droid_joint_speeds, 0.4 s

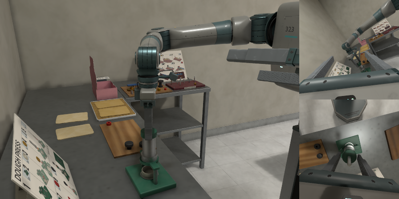R joints 83 33 -91 99 83 -86 88, 615 -153 203, 0 0 -100, 38 93 0, 68. L joints 24 28 12 132 -79 77 -45, 489 152 477, 28 -96 -7, -87 -22 -44, 128. Torso joints 837. Base. Camera 885 560 583, -34 -88 -33, -93 36 -1

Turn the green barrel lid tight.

[0.03, 0.01, -0.05, 0.00, 0.03, 0.05, -2.04, 0.47, 0.00, 0.00, 0.00, 0.00, 0.00, 0.00, 0.00, 0.00, 0.001, 0.000, 0.000, 0.000]
